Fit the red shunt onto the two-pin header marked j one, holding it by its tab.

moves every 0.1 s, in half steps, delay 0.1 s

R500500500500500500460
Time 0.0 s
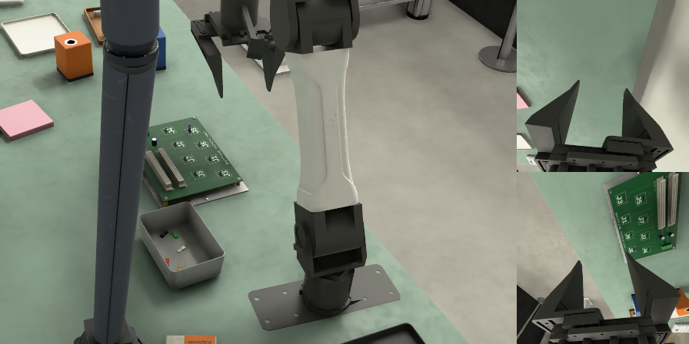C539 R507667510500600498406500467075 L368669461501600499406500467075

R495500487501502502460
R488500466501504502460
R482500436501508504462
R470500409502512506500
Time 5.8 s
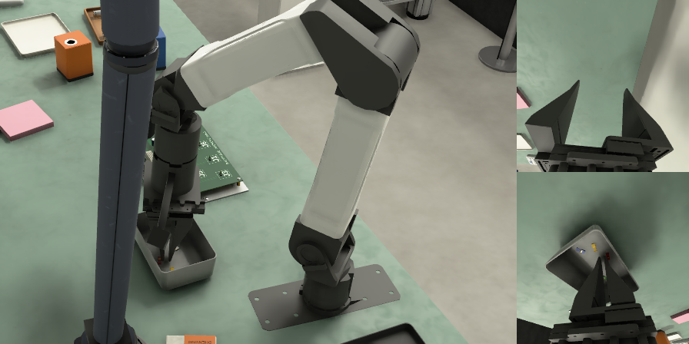C539 R482692442491600500401491489011 L368669461501600499406501467075

R486496507500502487500
R489500506500502489500
hold
R498500501
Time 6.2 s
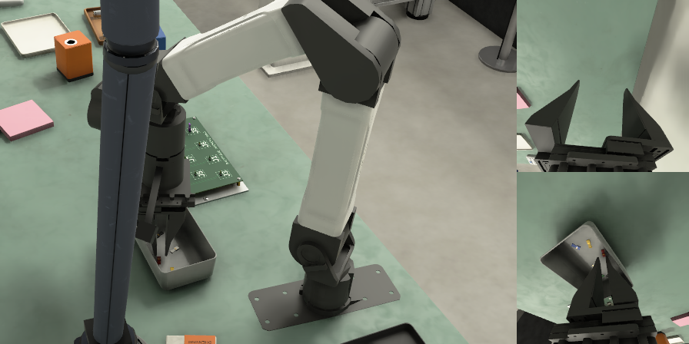C539 R480691443497600500401497490011 L368669461501600499406501467075

hold
hold
R497506499500502500500
R499512498499502503500
R499518498
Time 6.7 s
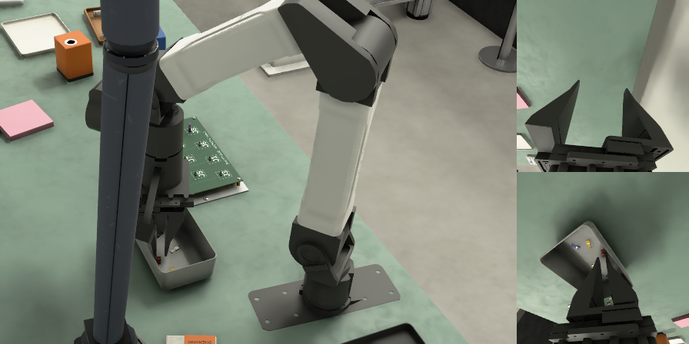C539 R479691443497600500400497491011 L368669461501600499406501467075

R503520497498500501500
R502514499
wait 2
R501510497497500499497
hold
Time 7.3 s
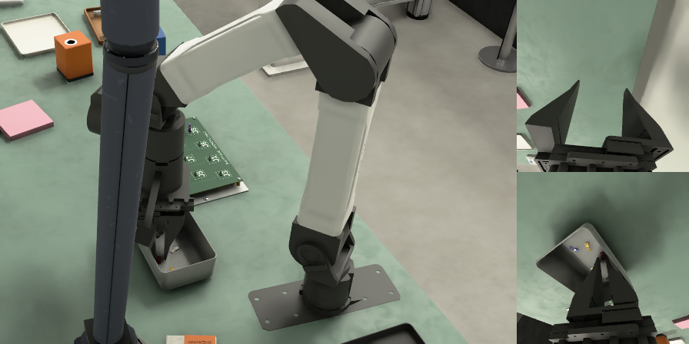C539 R479693443496600500400496491011 L368669461501600499406501467075

R502512499499500498497
hold
hold
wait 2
R502510499500500500509
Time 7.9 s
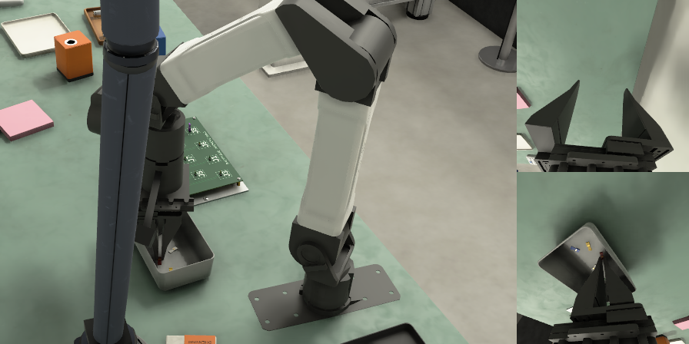C539 R479693443496600499400496491004 L368669461501600499406501467075

hold
hold
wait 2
R501482502500500500500
R499454504501500502500
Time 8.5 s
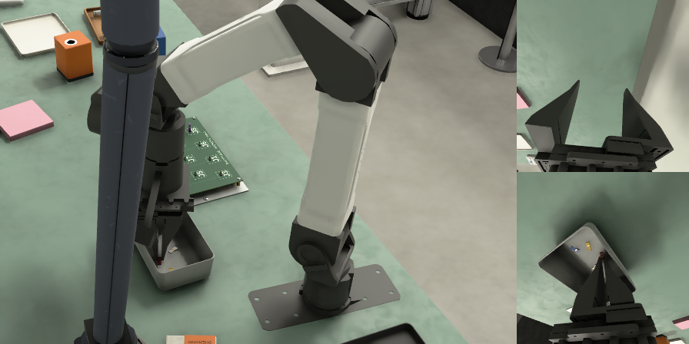C539 R479693443496600499400496491005 L368669461501600499406501467075

R500426506
R503416514501496504500
R518428538501474504500
R533450565503448501500
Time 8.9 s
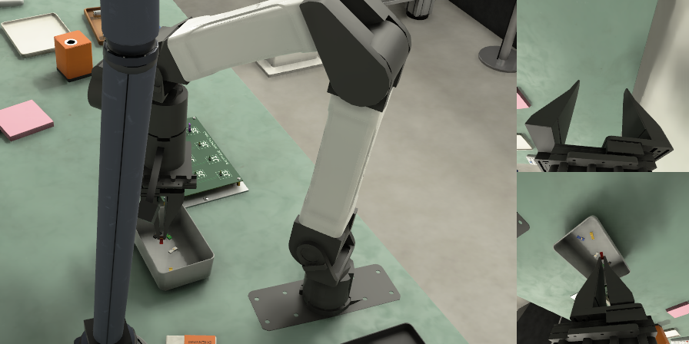C539 R480682444496600499401496489005 L368669461501600499406501467075

R541472587503426501500
R544488595503414501500
R546504601504410501500
R550512601504410501500
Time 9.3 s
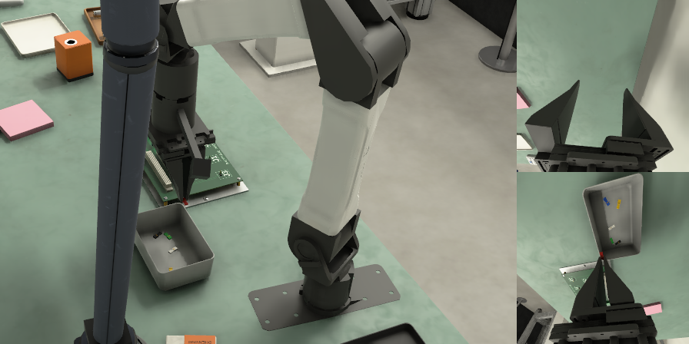C539 R487677459495600499415496448005 L368669461501600499406501467075

R550520599504410501500
R546526596504412501500
R544528595504414501500
R544524595503414501500
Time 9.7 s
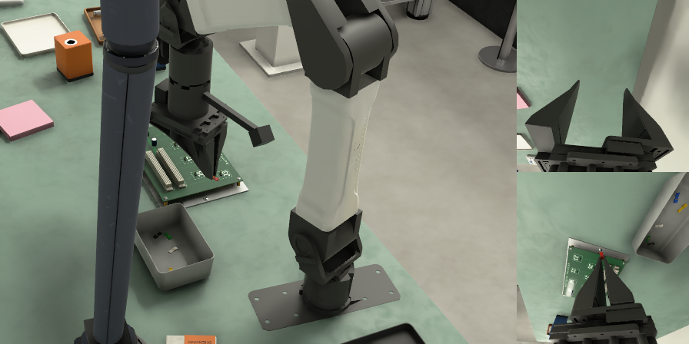C539 R496681475496600500453498412005 L368669461501600499406501467075

R544520595503416501500
R544518590504416501500
R543524580503422501500
R540530566500430500500
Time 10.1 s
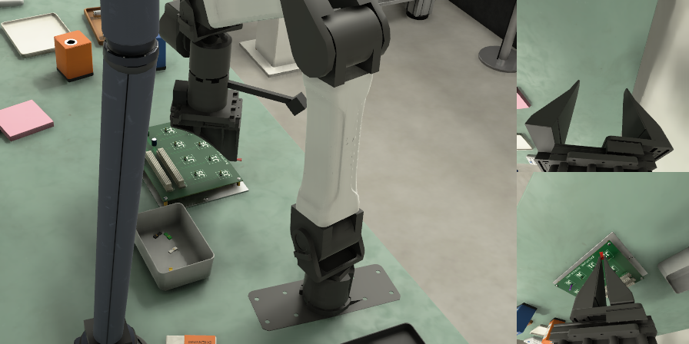C539 R504685491496600500502500400005 L368669461501600499406501467075

R532538544500452500500
R519542519
R511532502
hold
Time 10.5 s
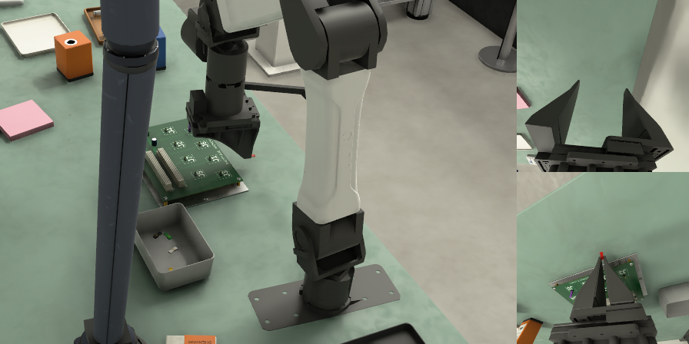C539 R509690498496600499528500404005 L368669461501600499406501467075

R501508497
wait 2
R501508497
R501512497
R501514497
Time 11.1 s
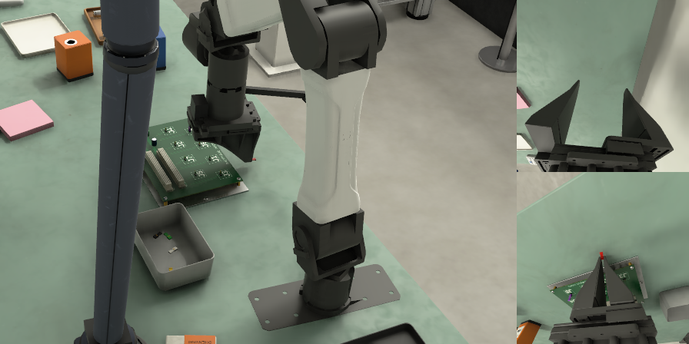C539 R509691498496600500529501404005 L368669461501600499406501467075

R499516498499498498500
R500516500
R502518499
hold
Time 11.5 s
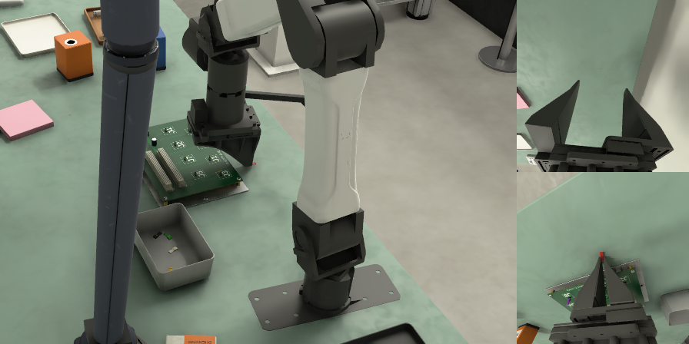C539 R509694498497600499529500404005 L368669461501600499406501467075

hold
R500500500500500500500
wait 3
R500500500500500500510
R500500500500500500507
hold
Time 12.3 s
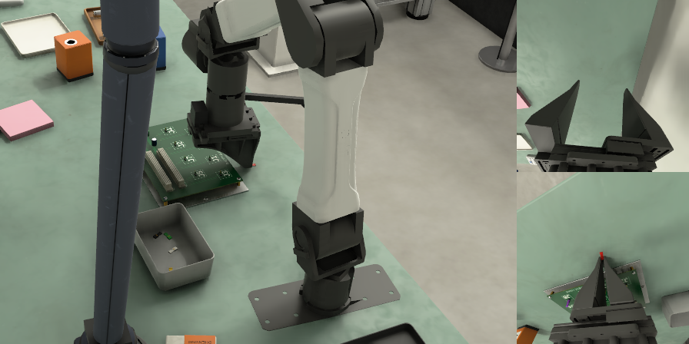C539 R510694498497600499528500404009 L368669461501600499406501467075

hold
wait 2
R499484503500506500500
R499470504501516502500
R498472507501542502500
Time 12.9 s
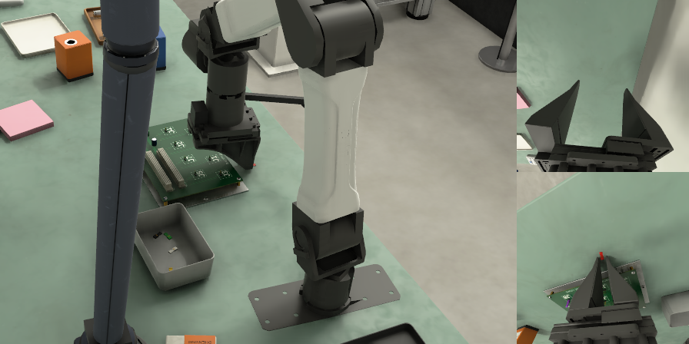C539 R510694498497600499528500404012 L368669461501600499406501467075

R500486506500570500500
R503496508497598499500
R505500507497618499500
R507500508497628499500
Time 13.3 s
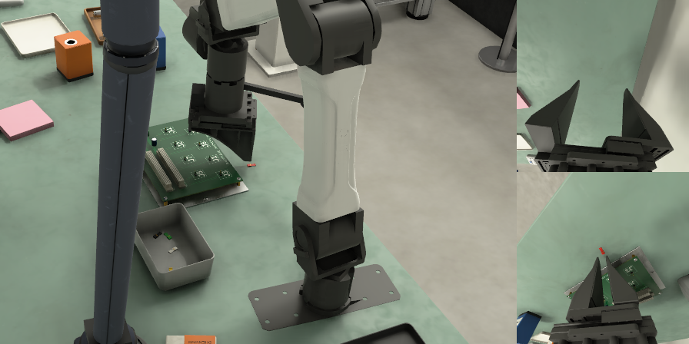C539 R510690499497600500493500400012 L368669461501600499406501467075

R506500506497632499500
R508500506498634501500
R508500506498634501500
R511498502498634501500
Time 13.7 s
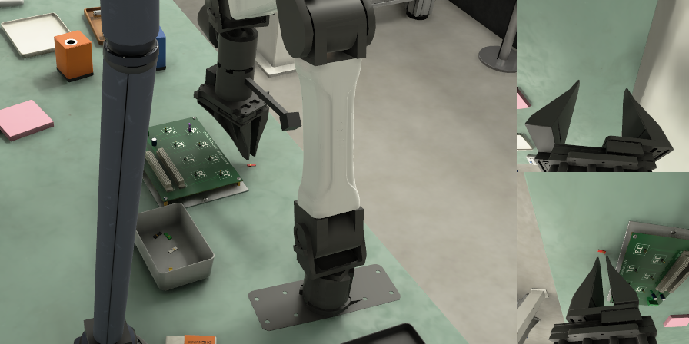C539 R511691500497600501425498434012 L368669461501600499406501467075

R509498501498632501500
R510498499498632501500
R510498499498632501500
R510496499498634501500
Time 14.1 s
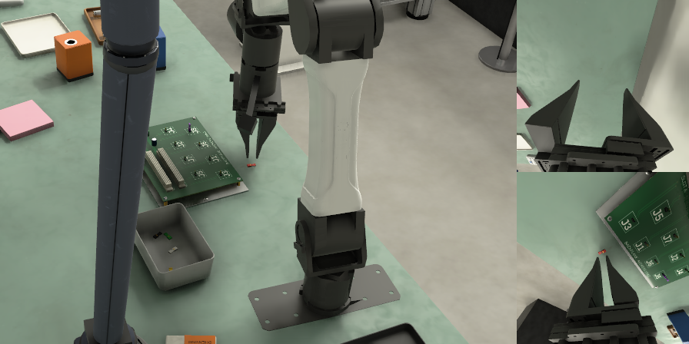C539 R512690500497600502400497507012 L368669461501600499406501467075

R508494499500634500500
R506496500500624500500
R506498498500610500500
R504504499498584501500
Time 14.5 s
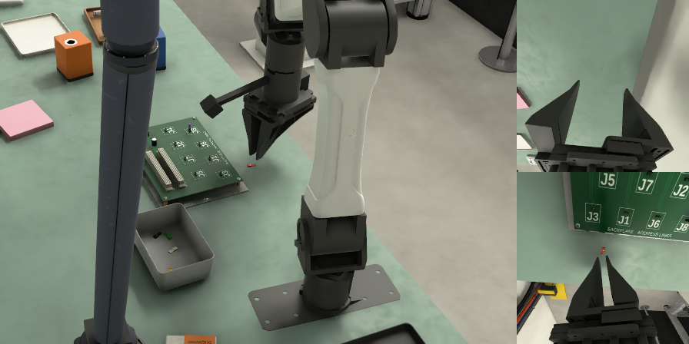C539 R514690499499600502435498576012 L368669461501600499406501467075

R504510499500558500500
R503510501500532500500
hold
hold
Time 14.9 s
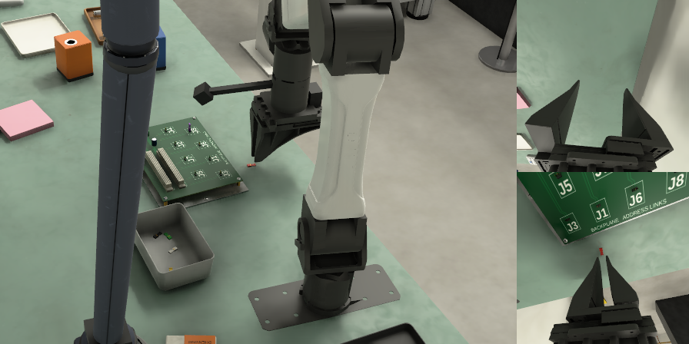C539 R514691499499600502470498595012 L368669461501600499406501467075

hold
R502510499500504500500
R503518497498508501500
R503524497496506501500
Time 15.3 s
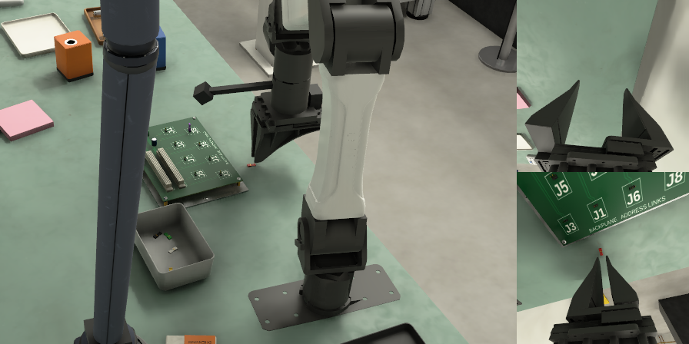C539 R514691499499600502471498596012 L368669461501600499406501467075

R501524497496504501500
R499518498
hold
hold
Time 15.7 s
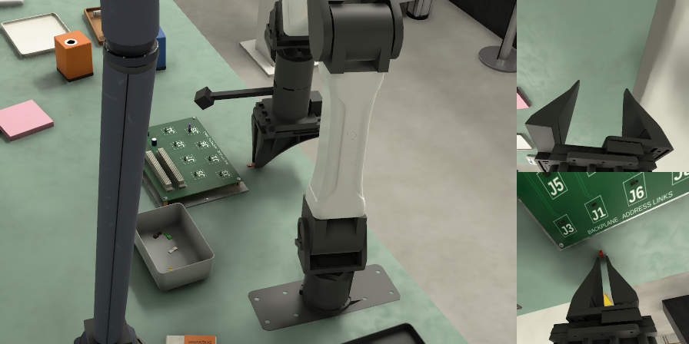C539 R514694499500600500473500596012 L368669461501600499406501467075

R499512498498502501497
hold
R502512495498502501497
hold
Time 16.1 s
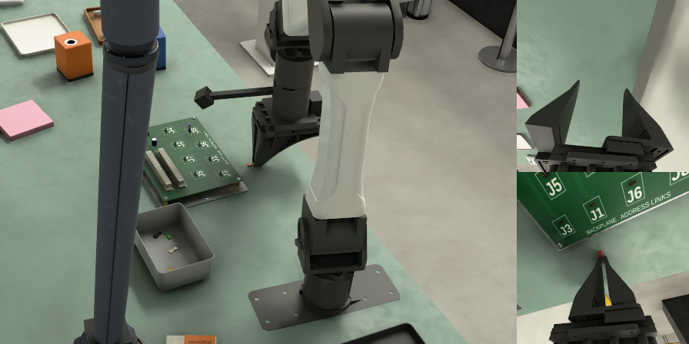C539 R514694499499600501474498596005 L368669461501600499406501467075

hold
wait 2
R500512494497502499509
hold
hold
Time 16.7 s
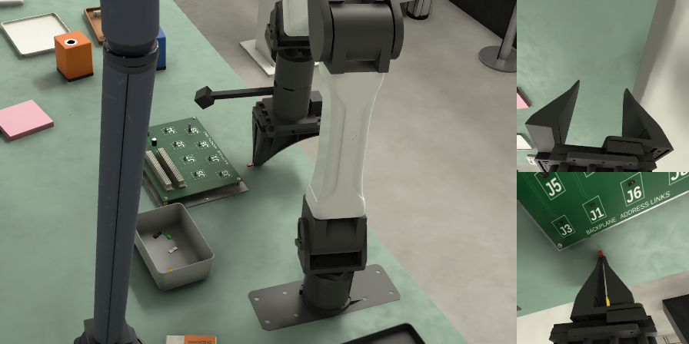C539 R514694499499600501474498596004 L368669461501600499406501467075

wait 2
R489498500498490501500
R477486502498478501500
R467484503498466501500
R464488506499462503500
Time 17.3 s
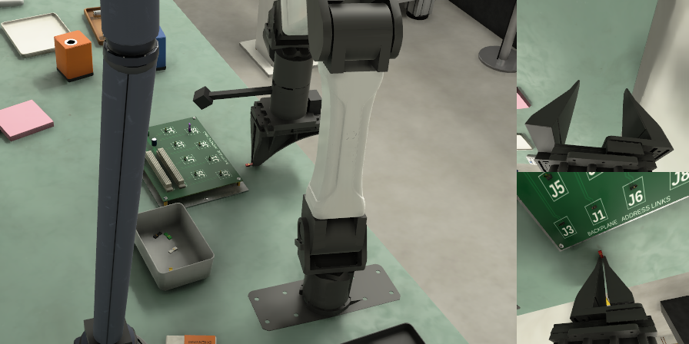C539 R512693499498600500469499595005 L368669461501600499406501467075

R474494505501472502500
hold
R494500500
hold
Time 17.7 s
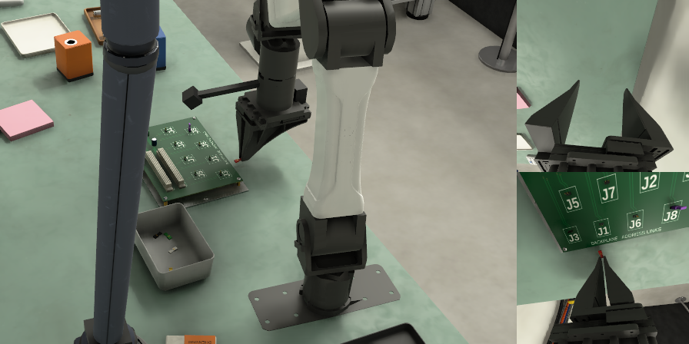C539 R508692499498600500454499589005 L368669461501600499406501467075

R494500502
R485498501
R478496497501498502500
R478496493
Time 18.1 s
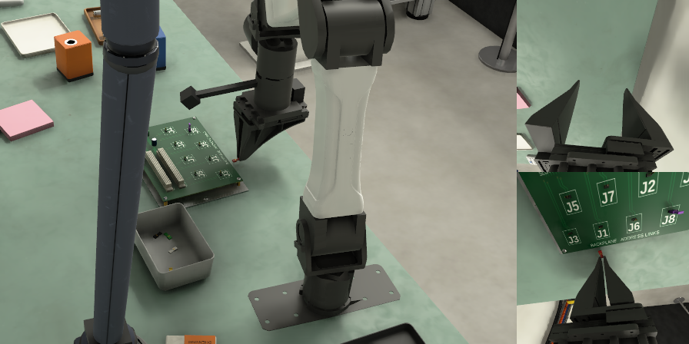C539 R507692500498600500453499588005 L368669461501600499406501467075

R484498491
R492494494
R495490498
R496488499501500502500
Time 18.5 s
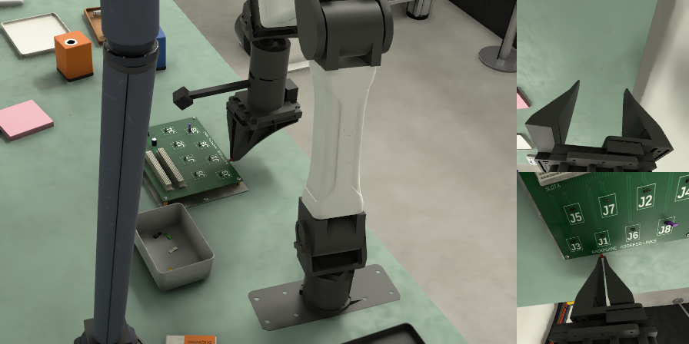C539 R505691499497600500453498588005 L368669461501600499406501467075

R496488501
R495486504
R492484503
R492484503503500501509
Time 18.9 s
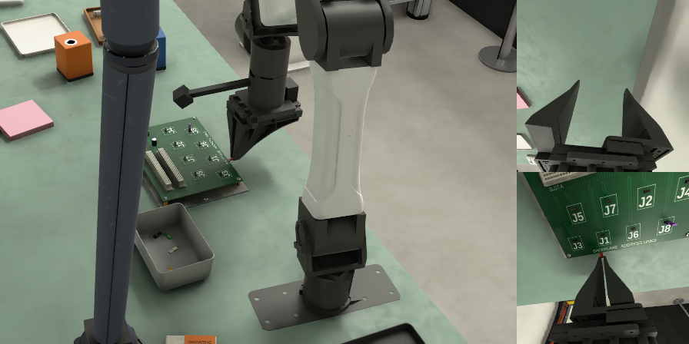C539 R505690498497600500453499588005 L368669461501600499406501467075

R490484501
R487486500
R485488499
R487490498
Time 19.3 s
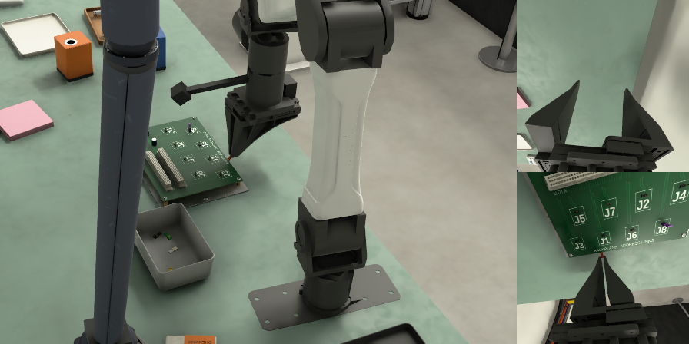C539 R504689498498600500453499588005 L368669461501600499406501467075

R487490500
hold
R492492501
hold
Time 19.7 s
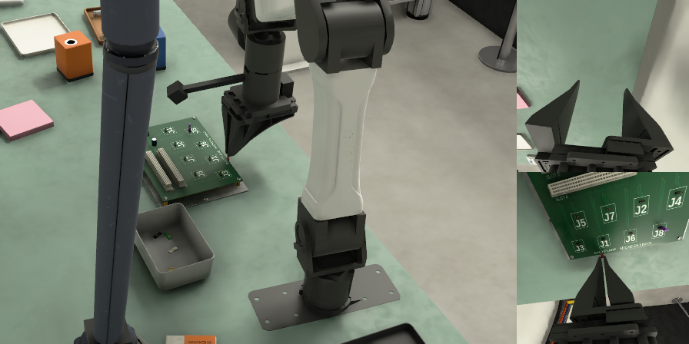C539 R503688498498600500453499588005 L368669461501600499406501467075

hold
hold
R499484503501500504490
R499474504500500506500
